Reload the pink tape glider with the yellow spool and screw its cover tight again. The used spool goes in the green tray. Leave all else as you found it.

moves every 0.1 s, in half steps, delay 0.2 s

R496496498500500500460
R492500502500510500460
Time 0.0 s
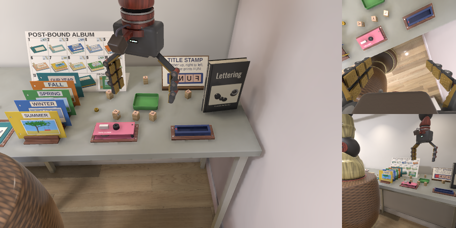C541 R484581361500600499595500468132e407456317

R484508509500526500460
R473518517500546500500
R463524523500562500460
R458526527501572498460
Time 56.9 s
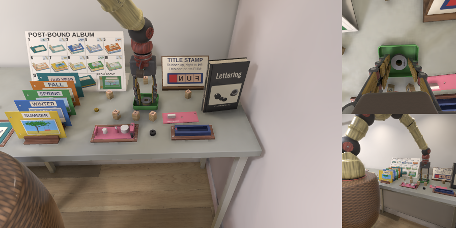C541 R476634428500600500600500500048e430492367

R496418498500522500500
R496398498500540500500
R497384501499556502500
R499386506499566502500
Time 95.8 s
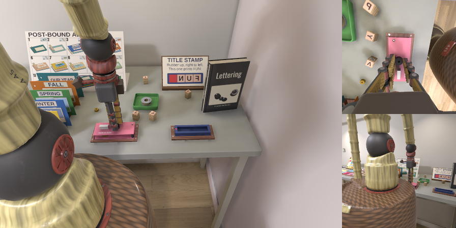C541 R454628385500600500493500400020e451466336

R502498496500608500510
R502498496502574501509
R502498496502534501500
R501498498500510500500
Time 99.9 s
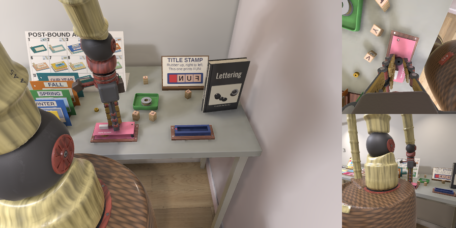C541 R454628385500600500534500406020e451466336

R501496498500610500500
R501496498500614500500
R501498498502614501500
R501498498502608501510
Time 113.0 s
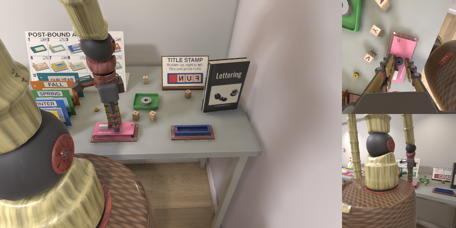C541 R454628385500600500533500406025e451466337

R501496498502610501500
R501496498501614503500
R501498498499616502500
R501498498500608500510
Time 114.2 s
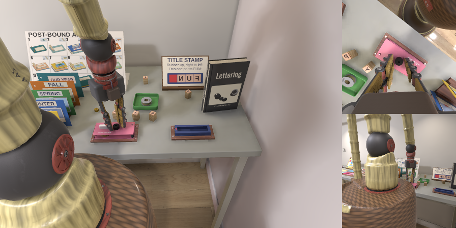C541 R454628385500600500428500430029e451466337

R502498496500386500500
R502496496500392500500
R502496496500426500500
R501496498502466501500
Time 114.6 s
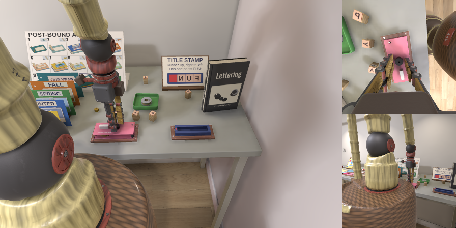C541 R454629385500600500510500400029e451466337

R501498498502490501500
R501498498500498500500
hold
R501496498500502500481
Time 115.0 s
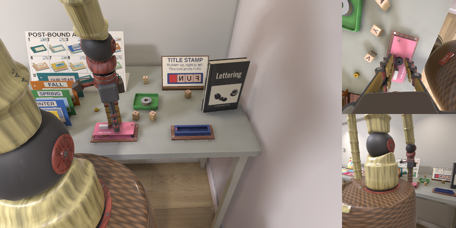C541 R454629385500600500534500406029e451466337

hold
hold
hold
hold
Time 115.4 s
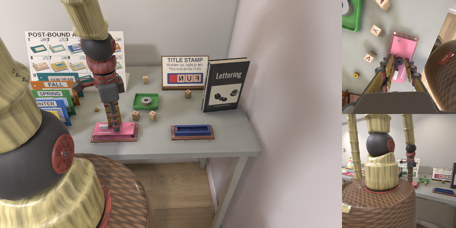C541 R454628385500600500534500406027e451466337

hold
hold
hold
R501498498500504500500
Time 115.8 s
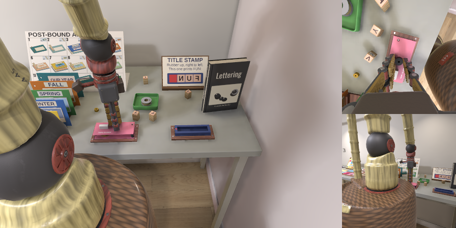C541 R454628385500600500534500406020e451466337

R501498498500522500500
R502498496500540500500
R502498496500532500500
R502498496500514500500
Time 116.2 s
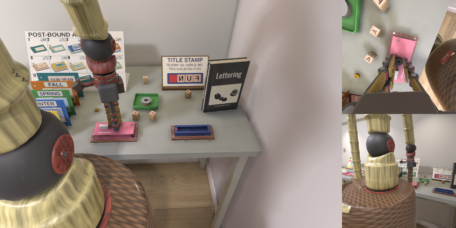C541 R454628385500600500524500403019e451466337

hold
hold
hold
hold
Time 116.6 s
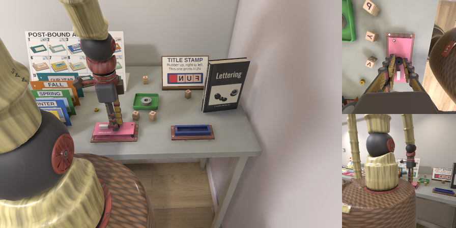C541 R454628385500600500514500401019e451466337

R501498498500538500500
R501498498500576500500
R501498498500594500500
R501498498502594501500
R501498498502596501500
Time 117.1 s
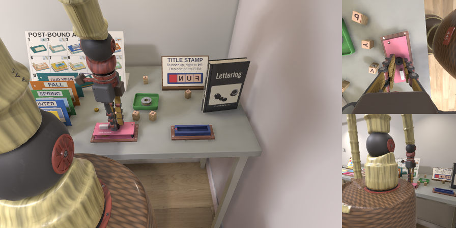C541 R454628385500600500480500402019e451466337

R501498498501592503510
R501498498499564502500
R502498496500532500500
hold
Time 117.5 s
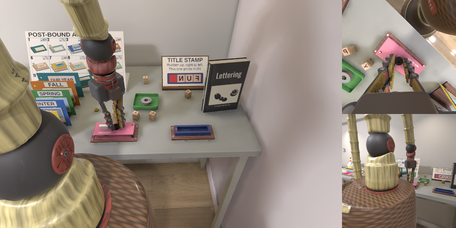C541 R454629385500600500423500436020e451466337

R502498496500496500500
R502498496500456500500
R501496498500414500500
R501496498501390498500
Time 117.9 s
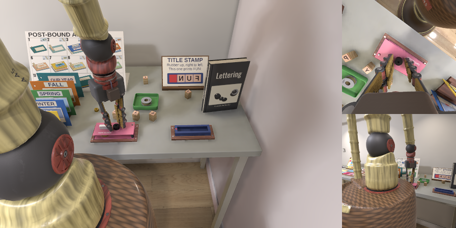C541 R454629385500600500429500430030e451466337

R501496498501386498500
R501498498500386500500
R501496498500392500500
R501496498500426500500
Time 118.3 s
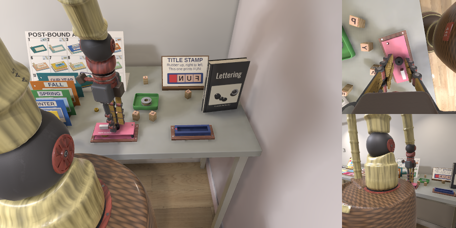C541 R454629385501600500500500400030e451466337

R501496498500466500500
hold
R502498496
hold
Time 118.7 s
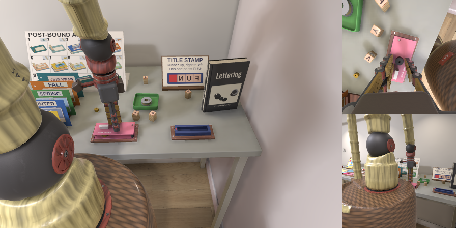C541 R454628385500600500534500406030e451466337

R502498496500500500480
hold
hold
hold
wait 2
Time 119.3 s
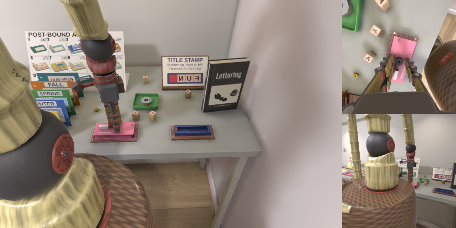C541 R454629385500600500534500406029e451466337

hold
hold
hold
hold
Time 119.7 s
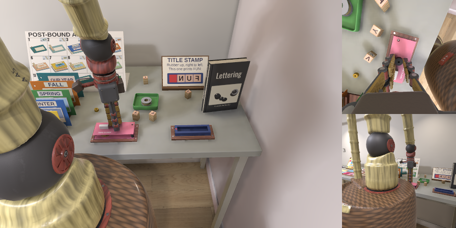C541 R454629385500600500534500406020e451466337

R501496498502512501500
R501496498502534501500
R500496500502540501500
R500496500500526500500
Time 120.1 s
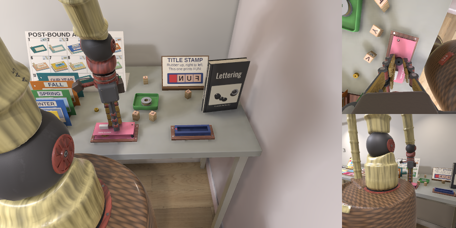C541 R454629385500600500532500405019e451466337

hold
hold
hold
R501496498502538501500
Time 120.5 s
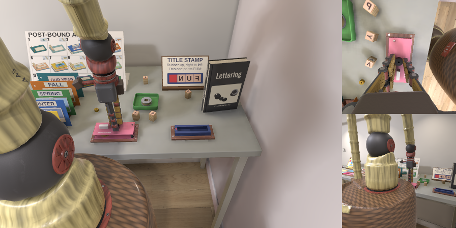C541 R454629385501600500514500401019e451466337

R501496498502576501500
R501496498502596501500
R501498498500598500500
R501496498502598501500
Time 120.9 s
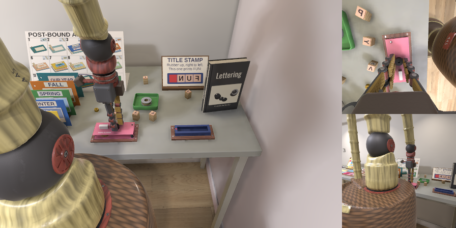C541 R454629385500600500481500402020e451466337

R501496498502592501510
R501496498502564501509
R501496498500532500500
hold
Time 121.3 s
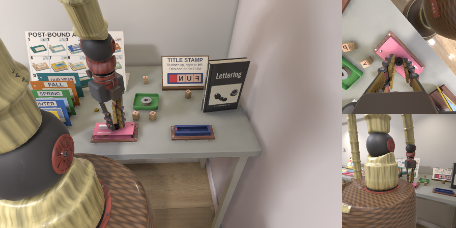C541 R454629385500600500430500429020e451466337

R501498498500496500500
R502498496500454500500
R502498496500412500500
R502496496500390500500
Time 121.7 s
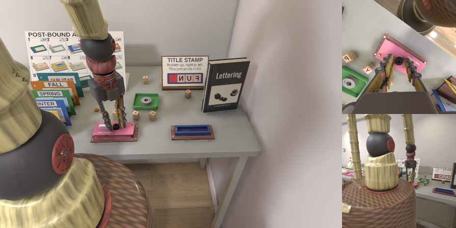C541 R454629385500600500423500436029e451466337

R501496498500386500500
R501498498500386500500
R501498498500392500500
R502498496500428500500
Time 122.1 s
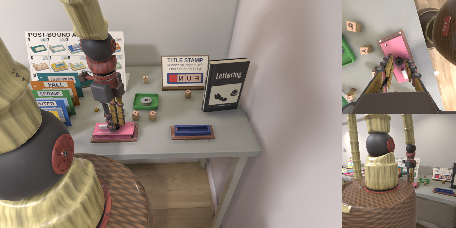C541 R454628385500600500480500402029e451466337

R501496498500466500500
hold
hold
R502498496502500501500
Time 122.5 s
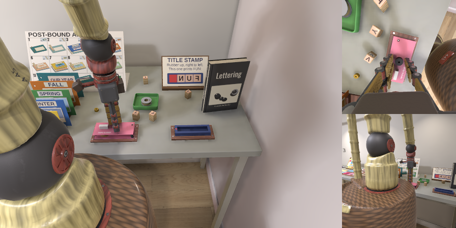C541 R454629385500600500533500406029e451466337

R502498496502500501480
hold
R501496498
hold
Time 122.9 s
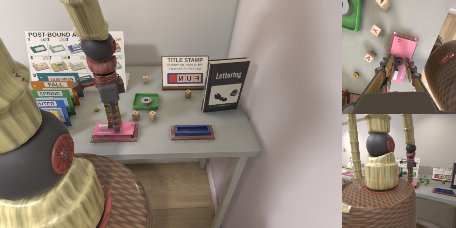C541 R454629385500600500534500406029e451466337

hold
hold
hold
hold
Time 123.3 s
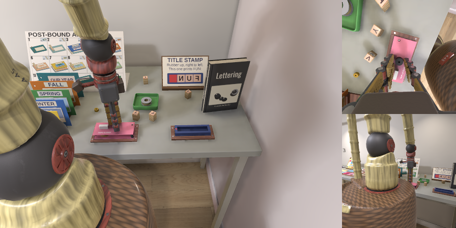C541 R454628385500600500534500406020e451466337

hold
hold
R501498498500512500500
R501498498500534500500
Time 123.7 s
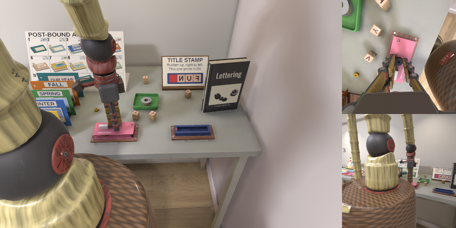C541 R454628385500600500534500406020e451466337

R501498498500540500500
R501498498500526500500
hold
hold
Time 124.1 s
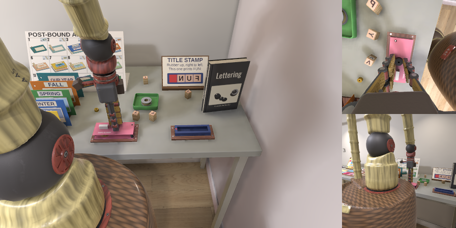C541 R454629385500600500515500401020e451466337

R500496500502540501500
R501496498502580501500
R501496498502600501500
R501498498500600500500
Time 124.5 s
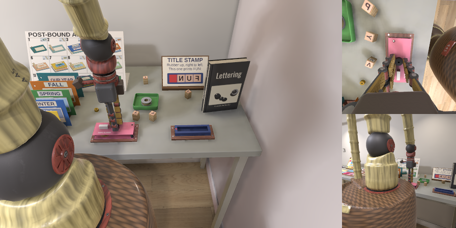C541 R454628385500600500497500400020e451466337

R503498499500600500500
R501496498502594501500
R501496498502562501500
R501496498500526500500
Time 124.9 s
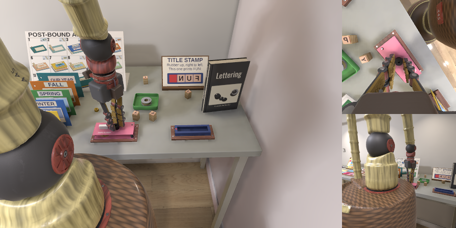C541 R454629385500600500440500420020e451466337

hold
hold
R502496496502502501510
hold
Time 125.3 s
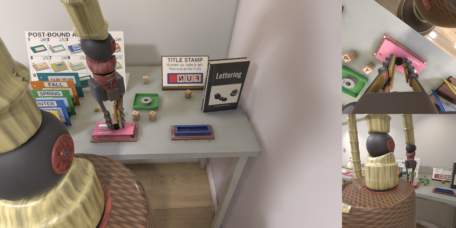C541 R454628385500600500421500439019e451466337

hold
hold
hold
R501498498
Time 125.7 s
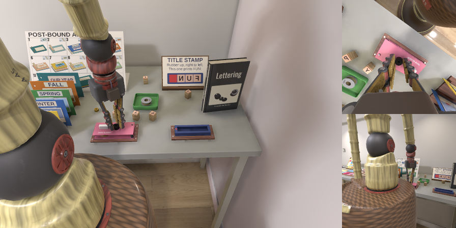C541 R454628385500600500421500439019e451466337

R501496498
R501486498
R502470496500500500530
R502448496
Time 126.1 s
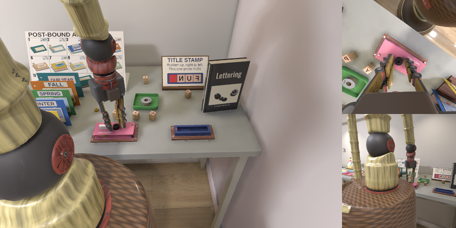C541 R454628385500600500421500439029e451465336

R502428496
R501412498
R499408497
R499426497
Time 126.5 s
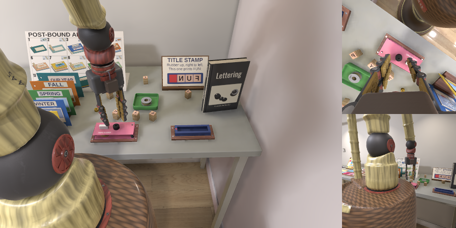C541 R454617385500600501421500439052e451459324

R501450498
R501476498
hold
hold
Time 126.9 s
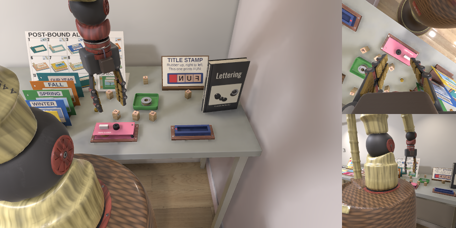C541 R454604384500600501420500439059e450456315

hold
R502496496
hold
hold
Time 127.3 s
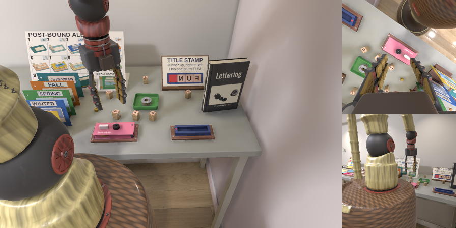C541 R454604385500600500420500439059e450456315

hold
hold
hold
hold
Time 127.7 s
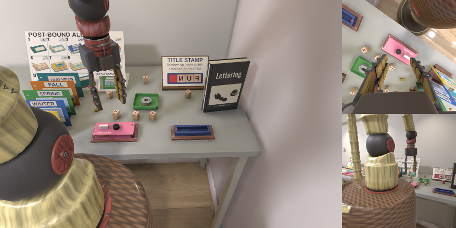C541 R454603385500600500421500439059e450456315

hold
hold
hold
hold
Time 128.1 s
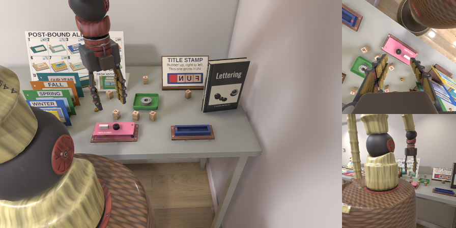C541 R454603385500600500421500439059e450456315

done
